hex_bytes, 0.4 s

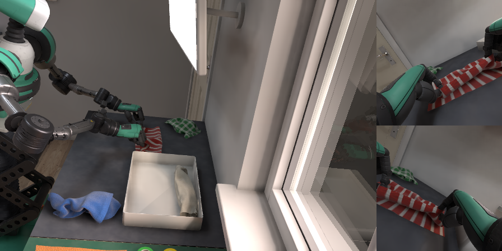R -94 768 1341, 48 85 23, 85 -51 12, 0, tips 6 48 119, 18 46 123, 6 45 63, -10 43 56, -22 42 51. L -119 773 1503, 50 84 -18, -86 49 -11, 0, tips 7 -43 121, 18 -46 122, 7 -45 63, -10 -43 56, -22 -42 51. Base. Camera 808, 6 44 90, 99 -13 0

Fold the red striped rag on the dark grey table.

8128597D0800800800FFF80080080080080080080080080080080080080080080080D7AD7D1800800800FFF800800800800800800800800800800800800800800800800800800
